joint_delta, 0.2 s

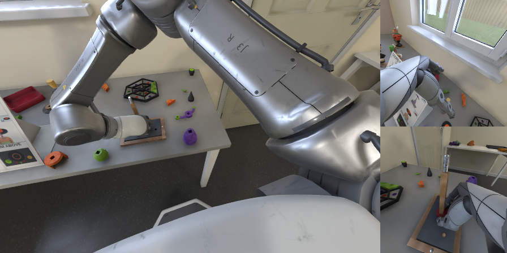R joints 118 6 -108 90 -79 93 24, 489 57 34, 49 -4 -87, -12 -99 -3, 14, tips 15 29 134, 17 71 135, 7 49 67, -11 47 60. L joints 69 88 -23 107 -106 88 -77, 600 352 383, 54 -45 -71, -61 -79 5, 104, tips 9 10 133, 25 -112 135, 6 -113 135, -11 -113 131. Torso joints 531. Base. Camera 125 -20 462, 57 -19 -80, -31 -95 0

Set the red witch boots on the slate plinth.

R499500500499500499498503t500498500i500502500m500500500r500499501 L500499500499500500499500 B500500500
